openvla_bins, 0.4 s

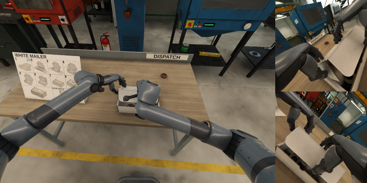R 19 17 655, 1 52 85, -8 -85 52, 75, tips 17 3 125, 28 97 124, 6 91 124, -17 91 121. L -101 -17 712, 36 58 73, -57 76 -32, 39, tips 17 -18 123, 26 -74 125, 6 -75 125, -15 -75 121. Base. Head 0 50. Camera 1464, 0 -64 -77

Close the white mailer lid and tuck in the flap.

127 129 133 138 129 128 178 128 132 129 128 123 129 128 131 128 128 129 128 128 128 128 128 128 128 105 128 128 128 128 127 128 128 128 128 128 128 128 128 128 128 128 128
